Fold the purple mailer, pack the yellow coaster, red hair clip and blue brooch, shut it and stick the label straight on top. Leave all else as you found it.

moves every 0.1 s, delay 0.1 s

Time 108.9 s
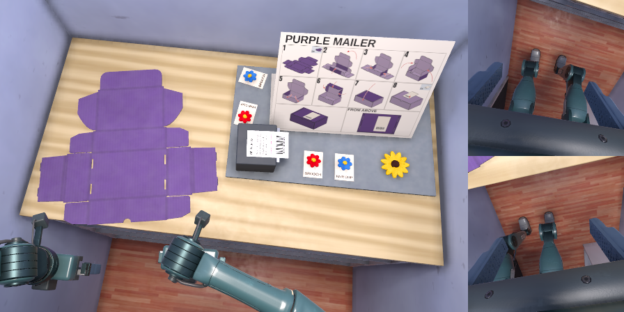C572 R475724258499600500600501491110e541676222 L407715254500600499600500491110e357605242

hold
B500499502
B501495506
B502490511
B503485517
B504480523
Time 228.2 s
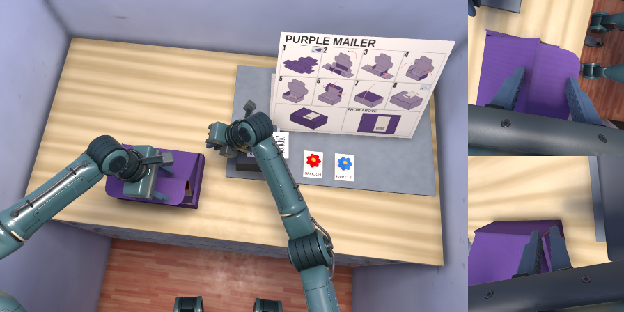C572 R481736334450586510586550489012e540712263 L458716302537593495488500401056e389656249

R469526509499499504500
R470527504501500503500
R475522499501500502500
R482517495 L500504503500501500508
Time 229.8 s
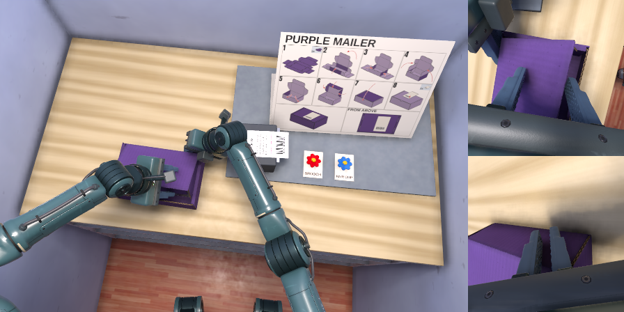C572 R464750333444583507582556489012e527709262 L458730308541589522487530405050e384660247

L498508493509500499500e494495491
L499505494507500499500
hold
L500504496497500500506
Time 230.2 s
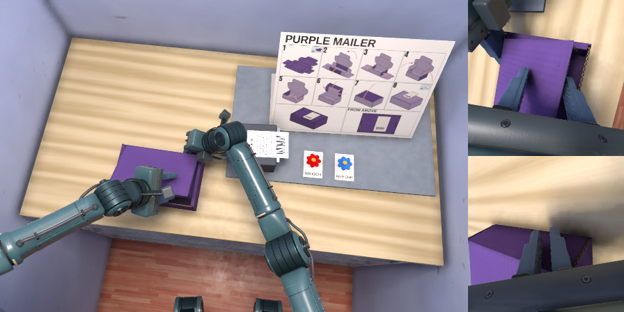C572 R464750333444583507582556489012e527709262 L458732306542585533488541410045e381659243

L499508492491500501500
L498509489487500502510
L499507490486500502500
L499505492486500502500
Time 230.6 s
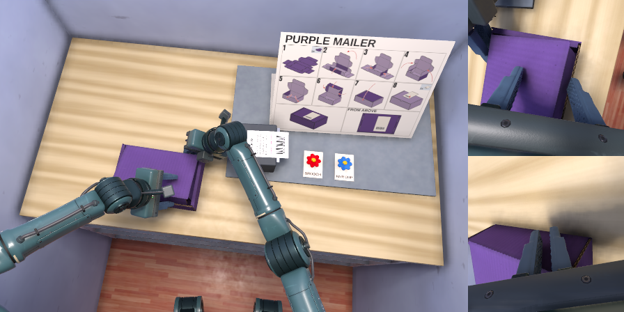C572 R464750333444583507582556489012e527709262 L457734303541588522487530405060e382659244

L499504492487500502500
L499505492486500502506
L500508493486500502500
R506493504 L500511495487500502500
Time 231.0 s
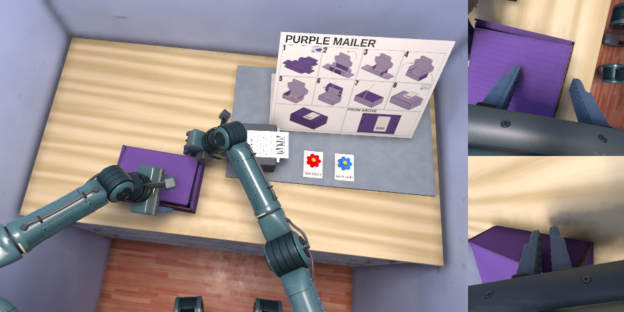C572 R464750333444583507582556489012e527709262 L457735300539592506487512402066e384661247

R518481510 L500513496490500502500
R528471511501500498500 L498502496494500501500
R531468504502499495500 L494482494
R532465494504497491500 L487468496499497500460
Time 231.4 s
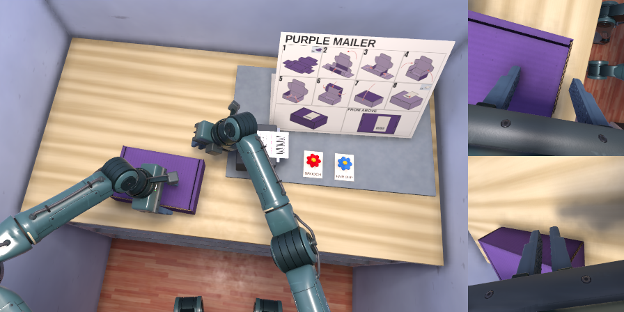C572 R474740337447584508584554490012e532706264 L456736298537593495487500401066e386662249

R532463484506496487500e528508502 L480467500500491501460
R533466480507495485540 L471474507500483501460
R534470481508492485540 L463481513500477501460
R531478487511485488539 L457485517500473502460
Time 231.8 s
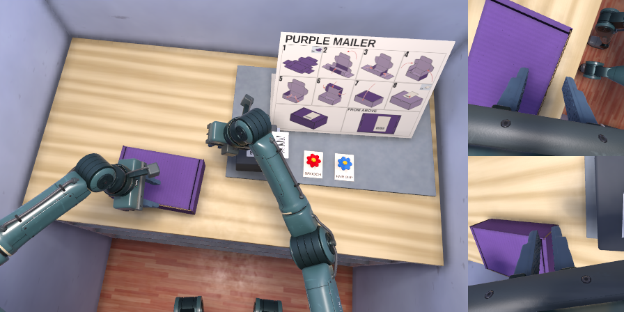C572 R486727331461591514592539499021e541708265 L447725299537593502503500400042e382658243

R526486493516474492500 L455486518500471502462
R522494498518466495500 L465489514500477502500
R522496500519463495500 L482495507500489501500
R522497501520462495500
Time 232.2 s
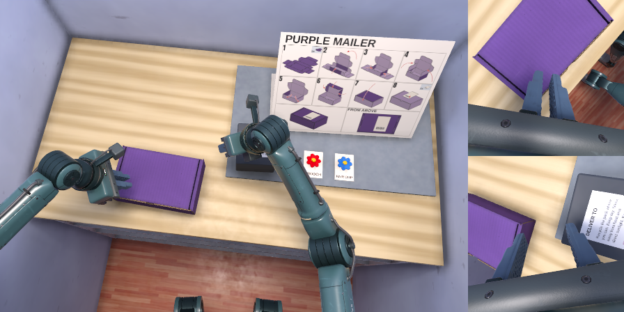C572 R497722328464591521587525542055e552710264 L431720305532594513538500407006e376656235

R523498502520462495500
R523499503520462496500
R523499503520463496500
R523499502520463496500
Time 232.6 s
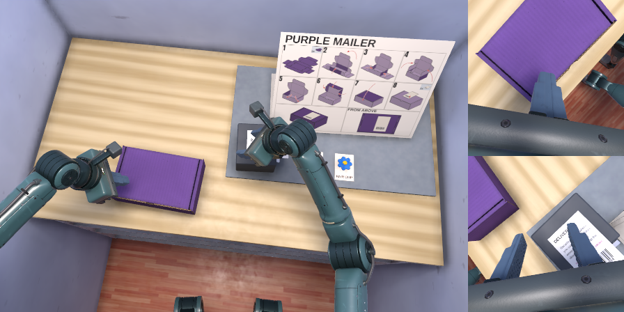C572 R506721329456587524551502586055e563712262 L431720306532594513538500408000e376656235

R523498502520463495500
R524499503520462495500
R523499503520463495500
R523499503520463495500
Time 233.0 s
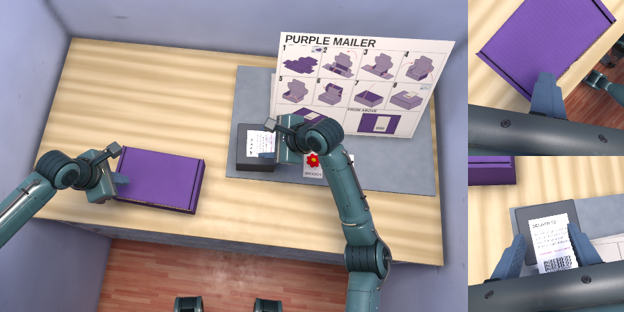C572 R516721330448583522500474597055e572712260 L431720306532594513538500407000e376656235

R523498502520463495500
R524498502520462496500
R523499503520463496500
R523500503520463495500
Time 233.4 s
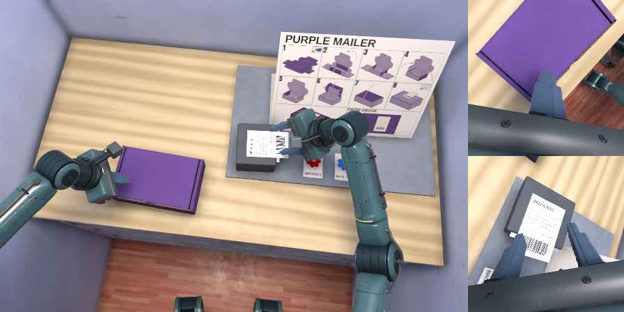C572 R526720331442580515451451572055e577710259 L431720306532594513538500407000e376656235

R522499502520463495500
R519501502519464495500
R516504502518467496500
R507512502513476497500
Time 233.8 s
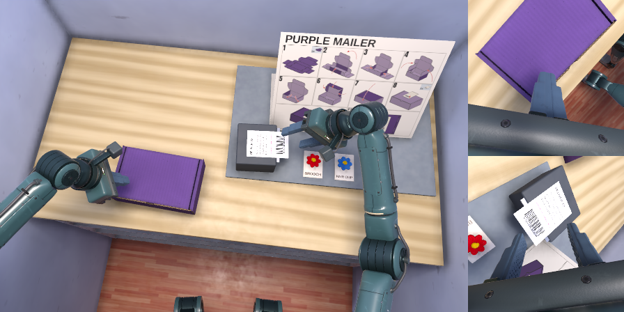C572 R535720333441580506422441523055e578704260 L431720305532594513538500407000e376656235

R497521502507488498500
R491522502502496499500
R494513501
hold
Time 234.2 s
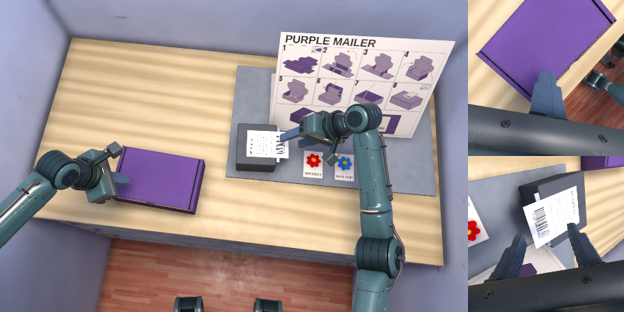C572 R534727333441581503419441504055e576705260 L431720306532594513538500407000e376656235

hold
hold
hold
R495510501496497500500
R490520501492494500500
